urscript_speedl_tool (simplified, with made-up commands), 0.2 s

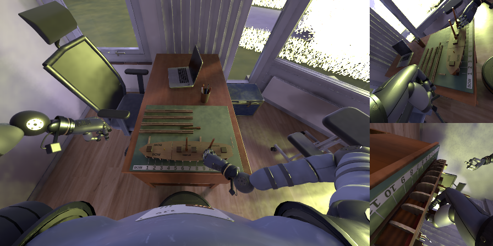R 129 624 255, 3 45 89, -100 2 2, 2, tips 16 35 124, 16 60 125, 7 44 64, -10 43 57, -22 41 52. L -348 484 257, 0 100 0, -77 0 -64, 0, tips 21 -44 81, 17 -48 125, 6 -43 75, -10 -40 66, -22 -39 59. Base. Head 0 54. Camera 736, 0 82 58, 100 0 0

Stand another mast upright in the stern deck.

right: speedl(in_tool([0.000, 0.000, 0.000, 0.00, 0.00, 0.00]), a=5)
right: rq_move(255)
right: set_thumb([0.000, 0.000, 0.000])
right: set_index([0.000, 0.000, 0.000])
right: set_middle([0.000, 0.000, 0.000])
right: set_ring([0.001, 0.000, -0.007])
right: set_little([-0.002, 0.005, -0.005])
left: speedl(in_tool([0.000, 0.000, 0.000, 0.00, 0.00, 0.00]), a=5)
left: rq_move(255)
left: set_thumb([-0.007, 0.001, 0.035])
left: set_index([-0.002, -0.036, 0.007])
left: set_middle([0.000, 0.000, 0.000])
left: set_ring([0.000, 0.000, 0.000])
left: set_little([0.000, 0.000, 0.000])
set_base([0.000, 0.000, 0.00])
set_head([0.00, 0.00])
